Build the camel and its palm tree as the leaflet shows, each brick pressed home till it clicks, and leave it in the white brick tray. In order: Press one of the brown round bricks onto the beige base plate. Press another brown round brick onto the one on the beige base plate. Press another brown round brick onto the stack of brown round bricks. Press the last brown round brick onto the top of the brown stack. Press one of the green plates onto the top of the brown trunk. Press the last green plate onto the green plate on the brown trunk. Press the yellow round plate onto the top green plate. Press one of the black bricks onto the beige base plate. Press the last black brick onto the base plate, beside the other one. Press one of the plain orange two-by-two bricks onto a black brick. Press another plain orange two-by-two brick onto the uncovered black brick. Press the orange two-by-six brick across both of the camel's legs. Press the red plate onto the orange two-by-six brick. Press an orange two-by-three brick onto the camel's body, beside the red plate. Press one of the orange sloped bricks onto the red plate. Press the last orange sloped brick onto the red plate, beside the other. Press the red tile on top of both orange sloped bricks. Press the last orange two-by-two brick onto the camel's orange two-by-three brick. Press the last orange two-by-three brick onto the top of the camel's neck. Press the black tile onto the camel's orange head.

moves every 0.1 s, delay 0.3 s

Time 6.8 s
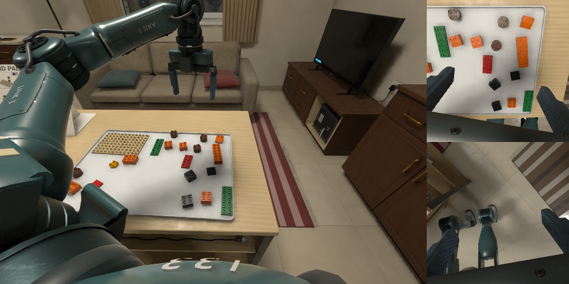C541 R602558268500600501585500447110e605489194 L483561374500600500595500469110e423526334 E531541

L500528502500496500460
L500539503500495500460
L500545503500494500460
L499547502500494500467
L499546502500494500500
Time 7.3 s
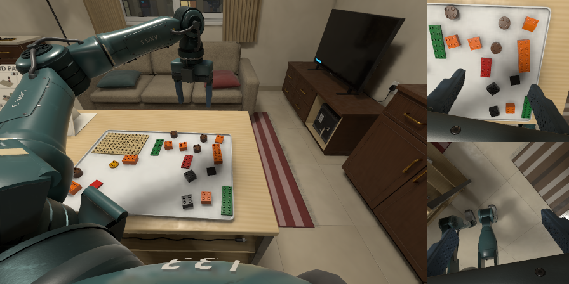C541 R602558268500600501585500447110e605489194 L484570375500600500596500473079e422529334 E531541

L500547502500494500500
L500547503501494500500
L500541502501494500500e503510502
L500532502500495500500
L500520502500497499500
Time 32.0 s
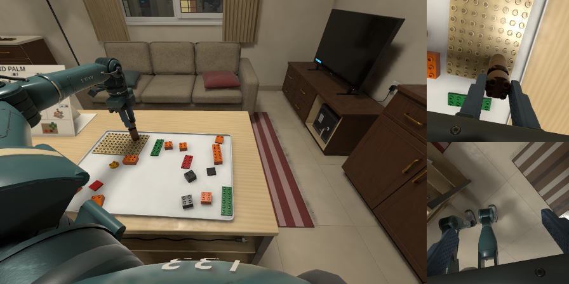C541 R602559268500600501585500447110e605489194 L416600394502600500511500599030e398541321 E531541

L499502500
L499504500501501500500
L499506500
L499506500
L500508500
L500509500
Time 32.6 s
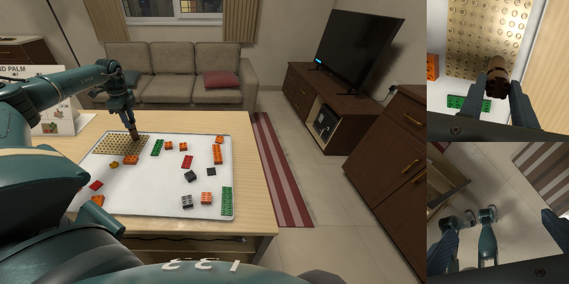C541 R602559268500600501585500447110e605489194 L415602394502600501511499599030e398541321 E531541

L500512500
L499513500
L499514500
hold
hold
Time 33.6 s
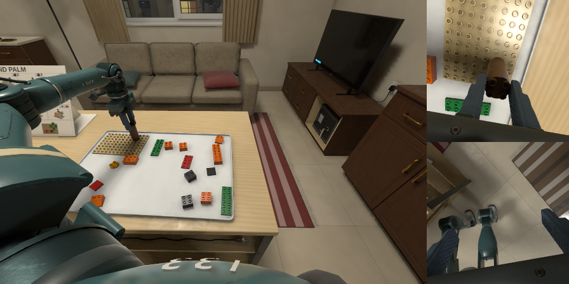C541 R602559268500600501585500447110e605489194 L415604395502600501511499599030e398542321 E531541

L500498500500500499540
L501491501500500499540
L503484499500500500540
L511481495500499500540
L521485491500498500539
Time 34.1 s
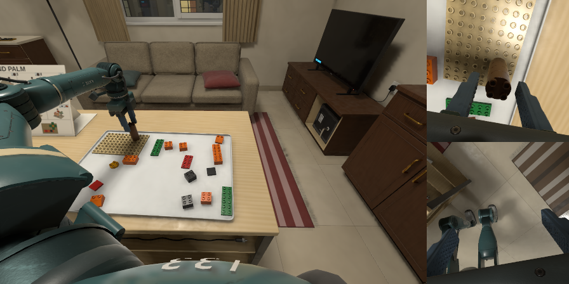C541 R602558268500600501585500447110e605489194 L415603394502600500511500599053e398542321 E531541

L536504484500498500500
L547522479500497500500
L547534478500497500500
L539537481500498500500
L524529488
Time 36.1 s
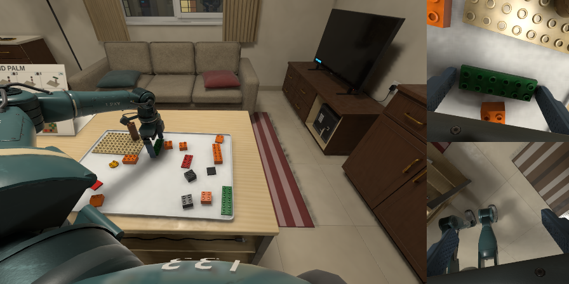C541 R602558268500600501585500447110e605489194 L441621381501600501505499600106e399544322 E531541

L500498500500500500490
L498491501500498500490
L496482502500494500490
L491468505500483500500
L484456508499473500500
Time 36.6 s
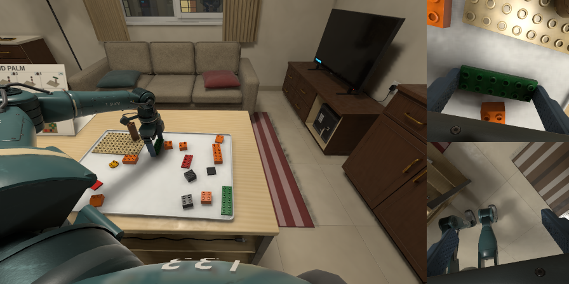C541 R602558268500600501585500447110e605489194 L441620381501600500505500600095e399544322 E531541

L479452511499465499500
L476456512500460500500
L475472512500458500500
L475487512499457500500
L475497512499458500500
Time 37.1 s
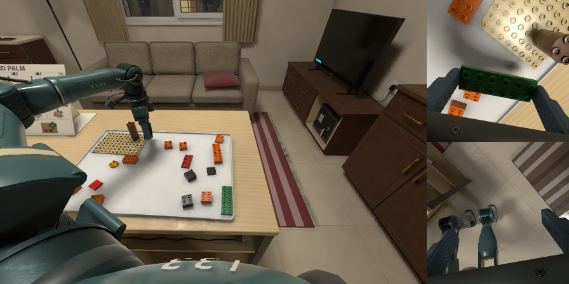C541 R602558268500600501585500447110e605489194 L433600385502600500460501592095e397540319 E531541

L476501512500459501500
L477504511500462501500
L481506509500469500500
L488506506501480500500e501499502
L494505503501489500500e500498501
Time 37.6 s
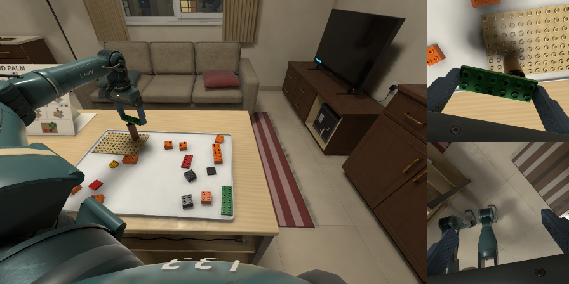C541 R602558268500600501585500447110e605489194 L420595392502600500407502537095e397540320 E531541

L498503501e500499501
Le500501501
hold
hold
L500502499
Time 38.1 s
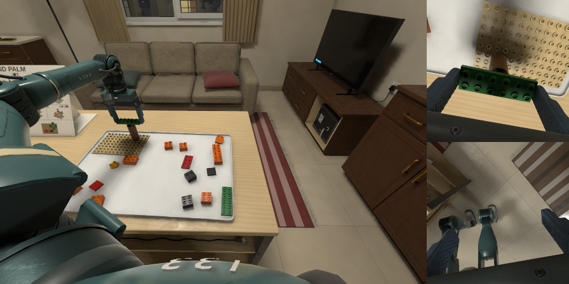C541 R602559268500600501585500447110e605489194 L415598395502600501401502510095e398540321 E531541

L500505498
L499506498
L500506499
L500507500
L500511500
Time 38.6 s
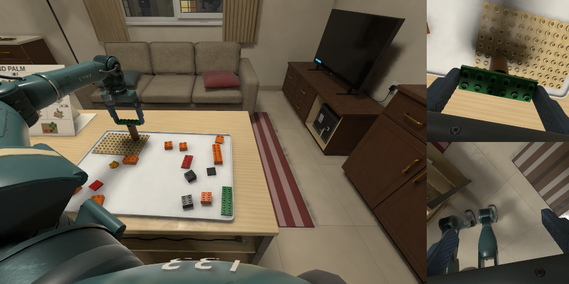C541 R602558268500600501585500447110e605489194 L415599394502600501401502511095e398540321 E531541

L500514500
L499513500
L499514500
hold
hold
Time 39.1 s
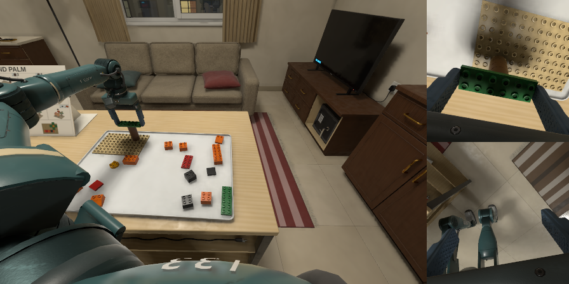C541 R602559268500600501585500447110e605489195 L415601395502600501401502511095e398541321 E531541

L500508500
L500503500499500500510
L500502500
hold
hold
L500497500500500500505
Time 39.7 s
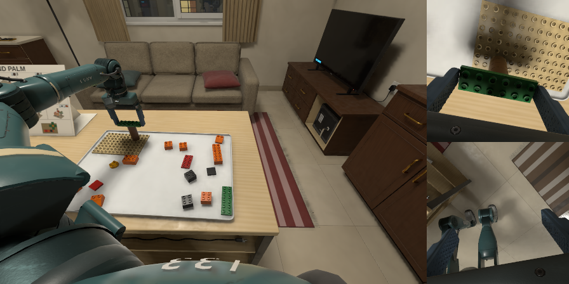C541 R602558268500600501585500447110e605489194 L415601394502600501401502511103e398541320 E531541

L501491500500501500500
L503485498500502500500
L511485492500505500500
L521489485500510500500
L533495476500515500500
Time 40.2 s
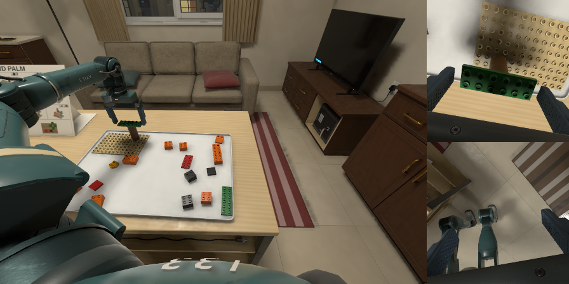C541 R602558268500600501585500447110e605489194 L416599394502600501401502512110e398541320 E531541

L542498469500519500500
L546500465500522500500
L547500465499523500500
L547500465499522500500
L548500465500522499500
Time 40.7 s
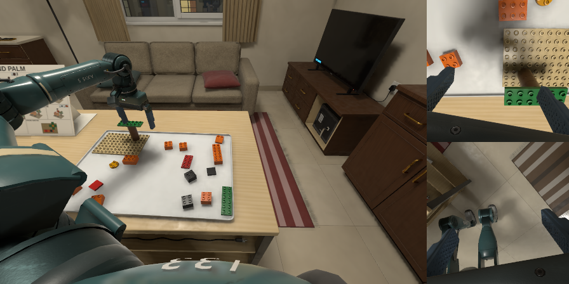C541 R602558268500600501585500447110e605489194 L431594382502600501407501536110e393540316 E531541

Re499500500 L547500465500522499500e506497506
L547500465499522500500e510496510
L547500465500522500500e514497514
L548503465500522500500
L548508465500522499500
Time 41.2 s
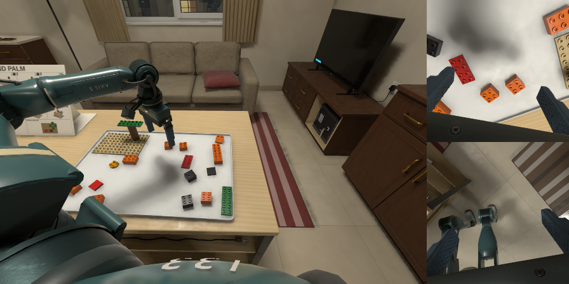C541 R602558268500600501585500447110e605489194 L456594362501600501430500571110e394539317 E531541

L547513465499522499500
L547519464499523500500
L547523465500522500500e538503525
L547525465500522499500
L546525465500522499500
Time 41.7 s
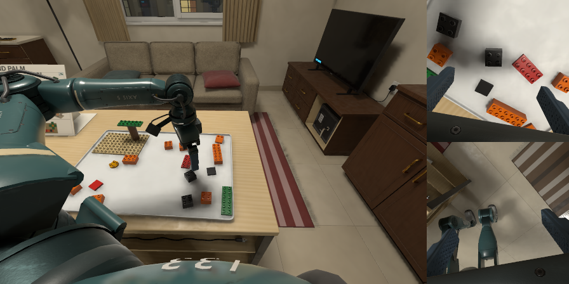C541 R602558268500600501585500447110e605489194 L481598342501600500465500594110e405539326 E531541

L541523469500520500500
L534518475500516500500
L521511484500510499500
L509506492500504499500
L503502498
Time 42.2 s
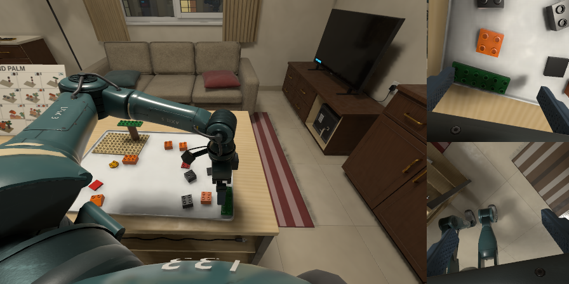C541 R602558268500600501585500447110e605489194 L504611324501600500504500600110e428544337 E531541

L501500500500500500500
hold
L500500500
L499501500
L498504500
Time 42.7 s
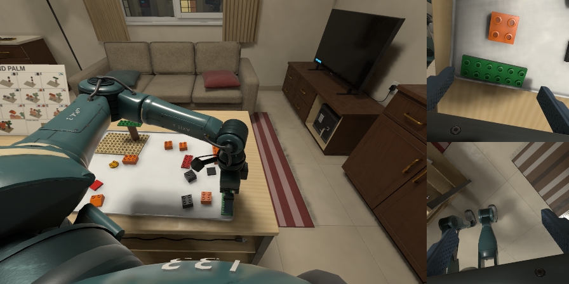C541 R602558268500600501585500447110e605489194 L508613321501600500510500599110e435546339 E531541

L496507500
L497510499
L498510500
L500507500
L500504500
L500503500
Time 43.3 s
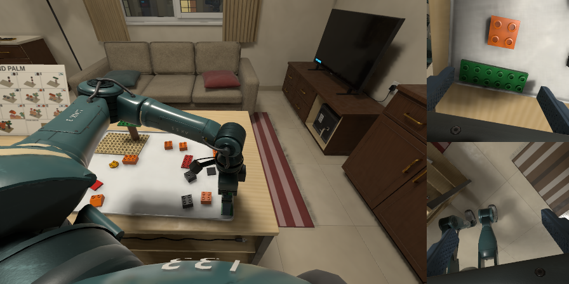C541 R602558268500600501585500447110e605489194 L507616320502600500510500599110e435547338 E531541

hold
L500500500
hold
hold
L500502500501500501500
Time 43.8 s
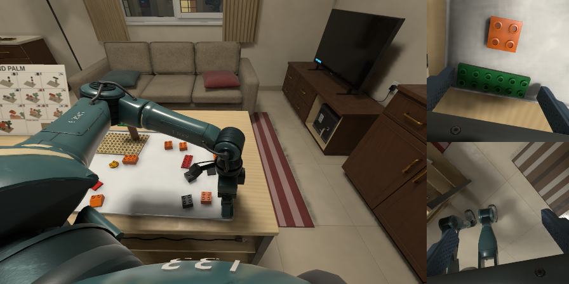C541 R602558268500600501585500447110e605489194 L507618320502600500510500599110e435548338 E531541

L501504500
L501506500
L500505500
L500503500
hold
L500500500
hold
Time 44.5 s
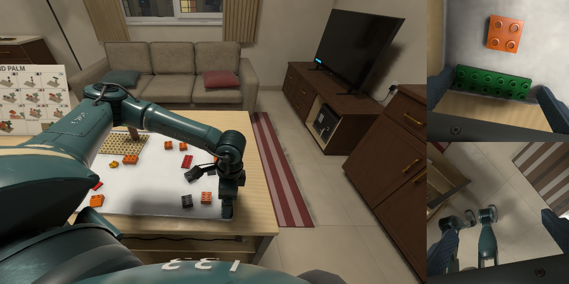C541 R602558268500600501585500447110e605489194 L507620320501600501510499599110e436549338 E531541

L500500500500500500460
L500500500500500500460
L500500500500500500460
L500500500500500500460
L499499501500500500490
L496492503500500500490
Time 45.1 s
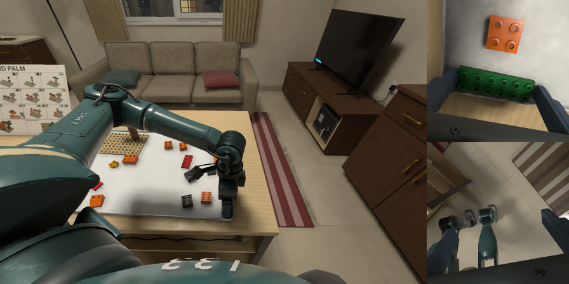C541 R602558268500600501585500447110e605489194 L507621320501600501510499599096e436549338 E531541

L492482506500500500490
L480467516e473479495
L467456526
L458452532
L453456536
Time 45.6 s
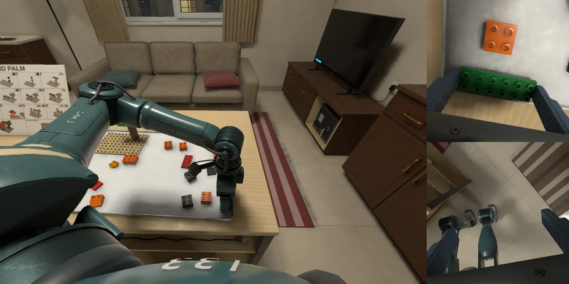C541 R602558268500600501585500447110e605489194 L505617322501600501510499599095e433547338 E531541

L451470537
L450485538
L450496538
L451500537500500500500
L452501537
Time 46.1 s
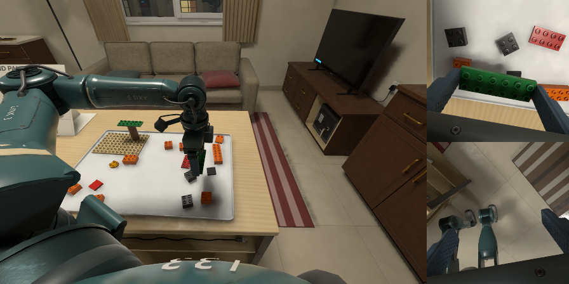C541 R602558268500600501585500447110e605489194 L484595339501600501510499599095e408538329 E531541

L452501537
L451501537500500501500
L451500536
L451500537
L452501537
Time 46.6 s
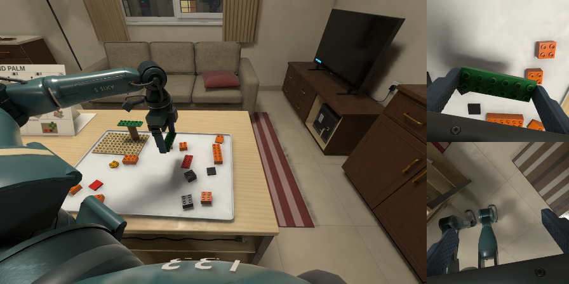C541 R602558268500600501585500447110e605489194 L458594360502600500510499599095e395539318 E531541

L452501537
Re500500500 L453500536e507496508
L456501533
L463502530
L476504520500501501500
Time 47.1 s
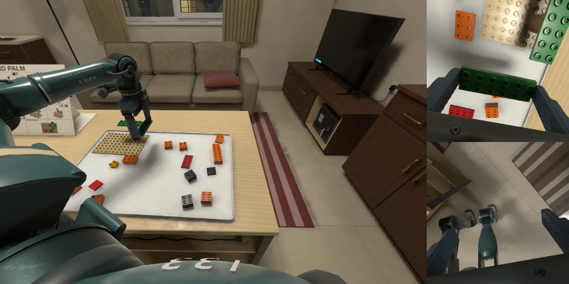C541 R602558268500600501585500447110e605489194 L432594381502600500510500599095e393540316 E531541

L488504511
L496503504
hold
hold
hold
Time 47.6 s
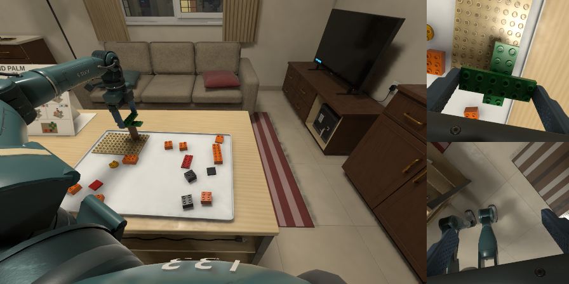C541 R602558268500600501585500447110e605489194 L415595394502600500511500599095e398539321 E531541

L501501500500499500500
L501503500
L500505500
L500506500
L500508500
L500510500
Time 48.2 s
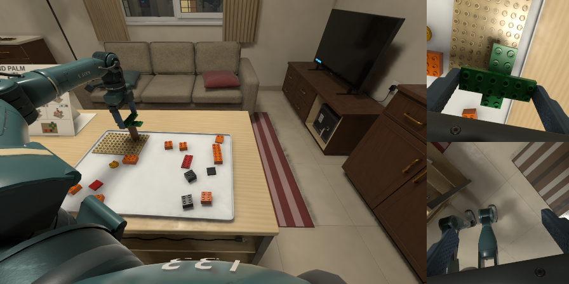C541 R602558268500600501585500447110e605489194 L415597394501600500510500599095e398539321 E531541

L499513500
L499514500
hold
hold
L500508500
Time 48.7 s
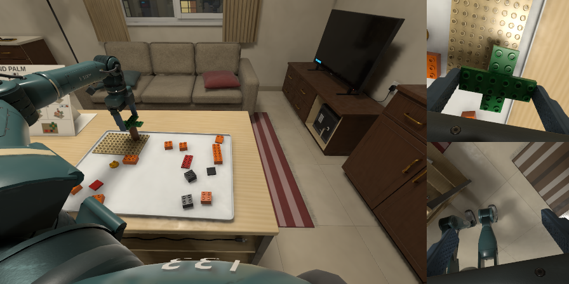C541 R602558268500600501585500447110e605489195 L415598395502600501510499599095e398540321 E531541

L500503500499500500510
L500502500499500500509
L500501500
hold
L500498500
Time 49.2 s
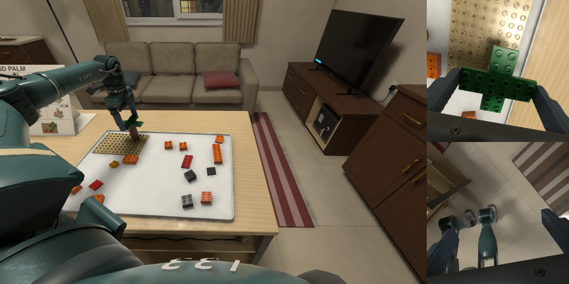C541 R602558268500600501585500447110e605489194 L415598395502600501510499599095e398540321 E531541

L500492500
L500486499500499500460
L499487493500493500460
L497491485500486500460
L494496473500475500460
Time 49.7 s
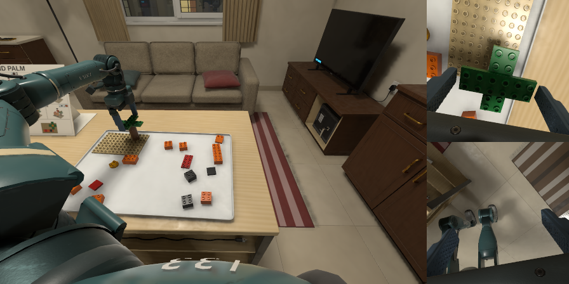C541 R602558268500600501585500447110e605489194 L415597394501600500510500599104e398539321 E531541

L491500461500465500465
L489504454500460499500
L489509451499457499500
L490521452499457499500e478505458
L490533455499460500500e482505461
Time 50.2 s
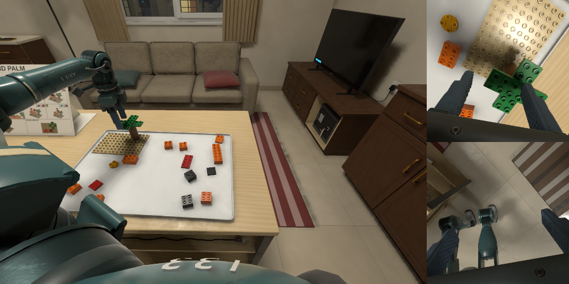C541 R602558268500600501585500447110e605489194 L412593381501600501467500594055e385540306 E531541

L492538466499471500500e489503472
L495537479500481500500e495500485
L498528490500491500500e499501496
L499518497
L500508500
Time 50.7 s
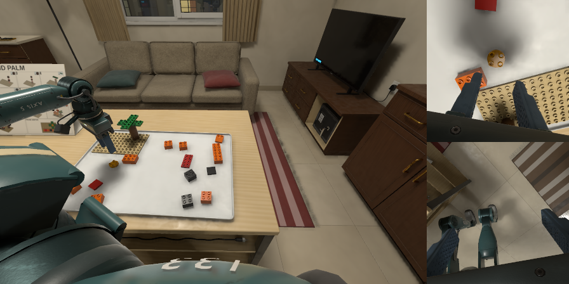C541 R602557268500600501585500447110e605489194 L406606360501600500417501556042e377541291 E531541

hold
hold
L501503501
L501507501500499500500
L501512501
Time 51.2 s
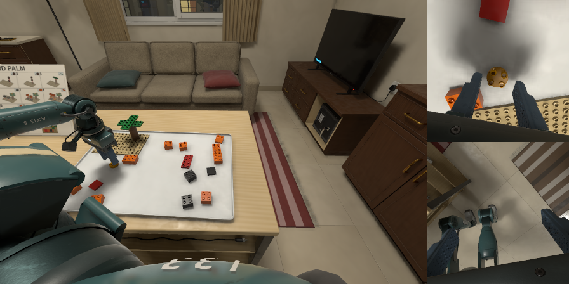C541 R602558268500600501585500447110e605489194 L406615357502600500413501549042e377542290 E531541

L500513501
L500511500
L500507499
L500503500
L500501501500500500460
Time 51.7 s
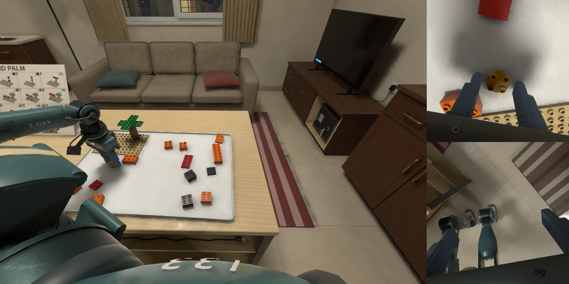C541 R602558268500600501585500447110e605489194 L406620358502600500413501549042e377542291 E531541

L500501500500500500460
L500500500500500500460
hold
L500499500
L500492500
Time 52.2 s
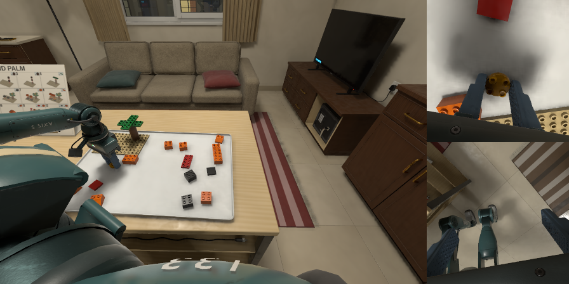C541 R602558268500600501585500447110e605489194 L406621358502600500413501549031e378541292 E531541

L500482501
L501468504500499500500
L503456509500497500500
L506451524500492500500
L509454539499488500500
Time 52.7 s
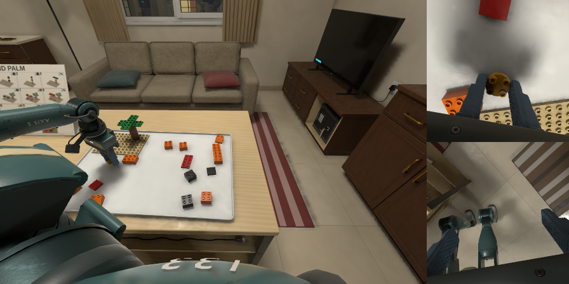C541 R602558268500600501585500447110e605489194 L406616358502600500413501548030e377541291 E531541

L512468551499485500500
L513482557500483500500
L513494555500483500500
Re500500501 L511501547501485501500e534495540
L507504532501490501500
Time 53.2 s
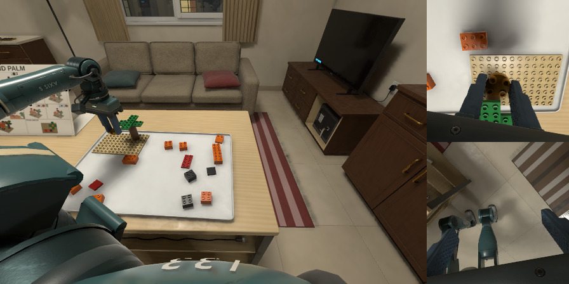C541 R602558268500600501585500447110e605489194 L411594376502600500405502530030e383540303 E531541

L503504518501494501500
L500504506
hold
hold
hold
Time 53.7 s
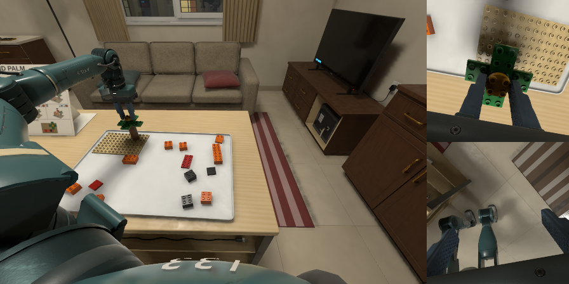C541 R602558268500600501585500447110e605489194 L416594394502600500401502510030e398539321 E531541

L499503500
L499506500500501500500
L499507500
L500506500
L500508499
L499511499
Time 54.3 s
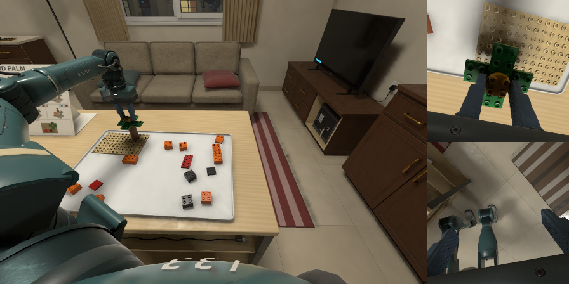C541 R602558268500600501585500447110e605489194 L415595395502600500401502511030e398539321 E531541

L498514500500500500500
L498514500
L498515500
hold
hold
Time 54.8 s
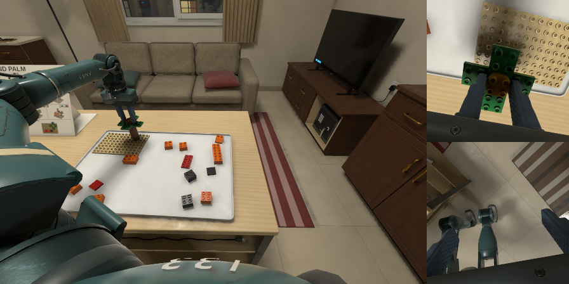C541 R602558268500600501585500447110e605489195 L415597395502600501401502511030e398539322 E531541

L499508500
L500503500499500500510
L500501500
hold
hold
L500498500
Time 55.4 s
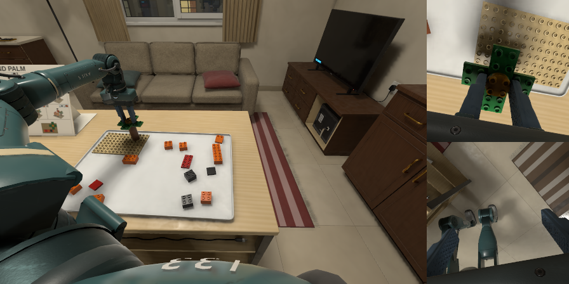C541 R602558268500600501585500447110e605489194 L415597394502600501401502511032e398539321 E531541

L501492500
L503485498500501500500
L511485491500505500500
L521489483500509500500
L533494475500512500500
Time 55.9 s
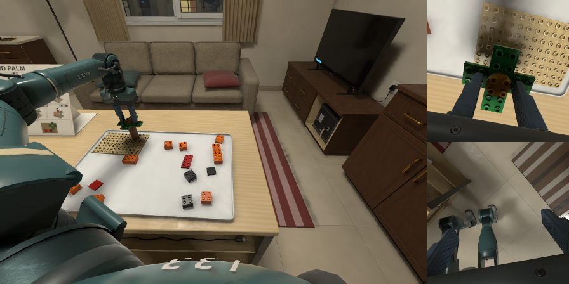C541 R602558268500600501585500447110e605489194 L415596394502600501401502511040e398539320 E531541

L541499469500515500500
L545504465499517500500
L546508464499518500500
L546515464500518500500
L547521463500518499500
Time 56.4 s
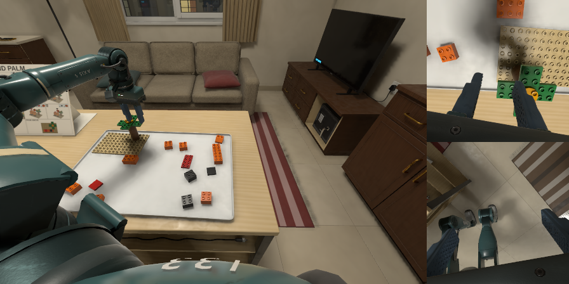C541 R602558268500600501585500447110e605489194 L429591383502600501404501529040e393539316 E531541

L547524463499518499500
Re500500501 L547525463499518500500e511500511
L546526464500517500500e515500515
L546525464500517499500e518502517
L542523466499516499500
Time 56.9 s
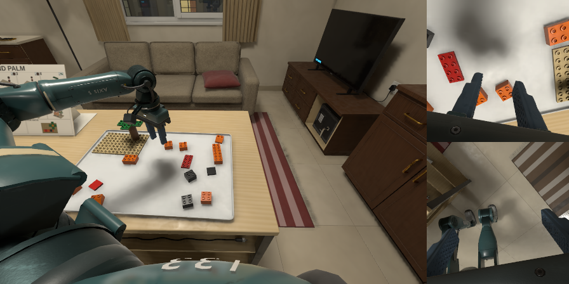C541 R602558268500600501585500447110e605489194 L453599363501600500419501559040e393540316 E531541

L536518472500514500500
L524511481500510500500
L513506490500505499500
L504502497
L501500499
